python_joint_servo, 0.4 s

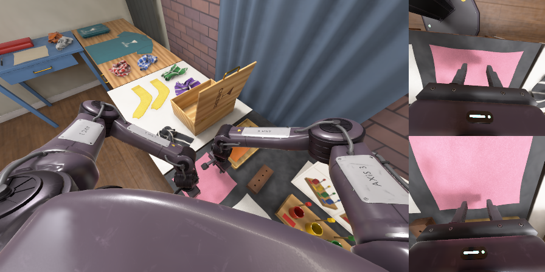R joints 76 6 -116 84 -61 -11 24, 393 13 53, 0 0 -100, 59 81 0, 45. L joints 66 36 -116 119 -62 -36 133, 246 121 53, 0 0 -100, 58 81 0, 45. Torso joints 854. Base. Camera 124 19 752, 53 14 -84, 25 -97 0
right.servo_j([1.332, 0.100, -2.029, 1.464, -1.064, -0.190, 0.425])
right.gripper.move(0.045)
left.servo_j([1.150, 0.628, -2.029, 2.077, -1.083, -0.631, 2.322])
left.gripper.move(0.045)
torso.move(0.854)
base.move(0.000, 0.000, 0.000)

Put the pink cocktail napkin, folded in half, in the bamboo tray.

right.servo_j([1.314, 0.083, -2.041, 1.427, -1.055, -0.191, 0.411])
left.servo_j([1.130, 0.621, -2.036, 2.045, -1.052, -0.638, 2.290])
